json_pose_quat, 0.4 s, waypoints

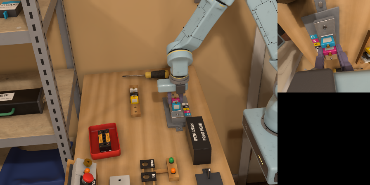R 438 -69 931, 0 -4 -100, 100 0 0, 28. Base. Camera 592 1047 1755, -1 -82 -57, -100 5 -7
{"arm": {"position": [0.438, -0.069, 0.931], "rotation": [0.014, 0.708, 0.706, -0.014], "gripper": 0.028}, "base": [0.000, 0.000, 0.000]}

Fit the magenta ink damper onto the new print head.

{"arm": {"position": [0.437, -0.070, 0.920], "rotation": [0.009, 0.709, 0.705, -0.007], "gripper": 0.000}}
